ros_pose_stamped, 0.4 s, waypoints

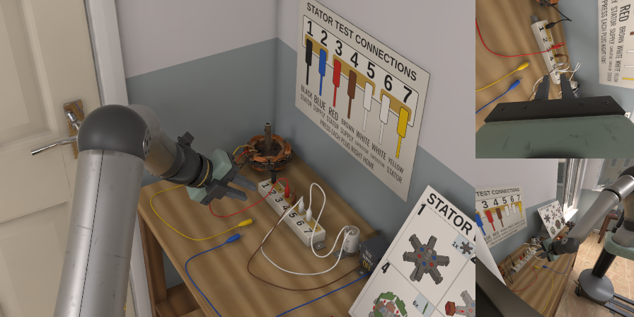R 497 -490 943, -6 -77 -63, -21 -61 76, 21. Camera -467 28 1859, 71 -37 -60, -47 -88 -2
pose: {position: {x: 0.4974, y: -0.4896, z: 0.9430}, orientation: {x: 0.897, y: -0.109, z: 0.016, w: 0.428}}
gripper: {position: 0.0213}

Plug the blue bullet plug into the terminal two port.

pose: {position: {x: 0.4909, y: -0.4477, z: 0.9329}, orientation: {x: 0.809, y: -0.380, z: 0.203, w: 0.401}}
